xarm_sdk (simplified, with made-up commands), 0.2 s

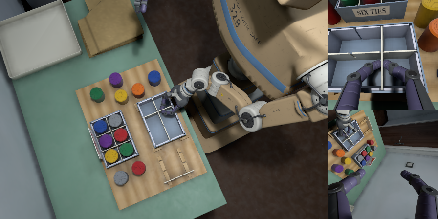R 344 -216 496, 48 70 -53, 34 41 85, 71, tips 0 -44 146, 0 43 147. L 381 2 56, 68 1 -74, -4 -100 -6, 0, tips 0 7 146, 0 -10 147. Base. Camera 510 270 1315, -10 -20 -97, -89 45 0
right.set_servo_cartesian([344.5, -216.4, 496.2, 122.0, -2.3, 143.7])
right.set_gripper_position(479)
right.move_thumb(0.0, -44.4, 146.3)
right.move_index(0.0, 43.3, 146.8)
left.set_servo_cartesian([381.1, 2.1, 56.4, -175.4, -42.3, -5.6])
left.set_gripper_position(0)
left.move_thumb(0.0, 6.6, 146.0)
left.move_index(0.0, -9.7, 147.1)
base.move(0.0, 0.0, 0.0)

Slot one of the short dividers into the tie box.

right.set_servo_cartesian([344.5, -216.3, 496.2, 121.9, -2.4, 143.7])
right.set_gripper_position(483)
right.move_thumb(0.0, -44.2, 146.3)
right.move_index(0.0, 43.7, 146.8)
left.set_servo_cartesian([381.0, 2.5, 56.0, -175.4, -42.2, -5.6])
left.set_gripper_position(62)
left.move_thumb(0.0, 13.7, 145.0)
left.move_index(0.0, -15.1, 146.1)
base.move(0.0, -0.2, 0.0)
